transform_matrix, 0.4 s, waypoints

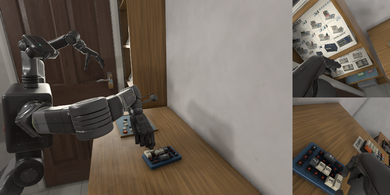R 415 -395 51, 0 0 -100, -7 -100 0, 16, tips 17 25 106, 17 68 108, 6 44 74, -10 40 65, -21 39 59. L 406 273 310, 0 0 -100, -100 0 0, 96, tips 15 12 123, 21 -106 124, 4 -106 125, -13 -107 122, -28 -104 102. Base. Camera 118 -959 451, 46 84 -29, 87 -49 -5
right matrix: 0.998 -0.069 0.001 0.415 -0.069 -0.998 0.000 -0.395 0.001 0.000 -1.000 0.051; gripper: 0.016; thumb: 0.017 0.025 0.106; index: 0.017 0.068 0.108; middle: 0.006 0.044 0.074; ring: -0.010 0.040 0.065; little: -0.021 0.039 0.059
left matrix: 0.001 -1.000 0.000 0.406 -1.000 -0.001 -0.001 0.273 0.001 0.000 -1.000 0.310; gripper: 0.096; thumb: 0.015 0.012 0.123; index: 0.021 -0.106 0.124; middle: 0.004 -0.106 0.125; ring: -0.013 -0.107 0.122; little: -0.028 -0.104 0.102
base: 0.000 0.000 0.000

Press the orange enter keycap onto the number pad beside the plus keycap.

right matrix: 0.987 0.160 0.003 0.462 0.160 -0.987 0.001 -0.253 0.003 0.000 -1.000 0.062; gripper: 0.010; thumb: 0.018 0.029 0.106; index: 0.018 0.062 0.107; ring: -0.010 0.041 0.066; little: -0.021 0.039 0.060
left matrix: 0.001 -1.000 0.000 0.407 -1.000 -0.001 -0.002 0.274 0.002 0.000 -1.000 0.310
